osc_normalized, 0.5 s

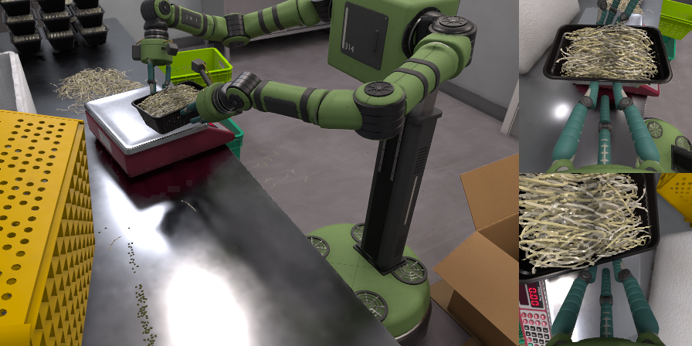R 592 -255 190, 27 46 -85, 70 51 50, 24. L 552 -116 194, 23 -82 -53, -77 -49 41, 25. Camera 906 830 714, -41 -71 -58, -86 50 0

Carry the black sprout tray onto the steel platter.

[0.155, -0.655, -0.022, -0.005, 0.003, -0.045, 0.52, 0.194, -0.647, -0.020, 0.006, 0.006, -0.048, 0.51]
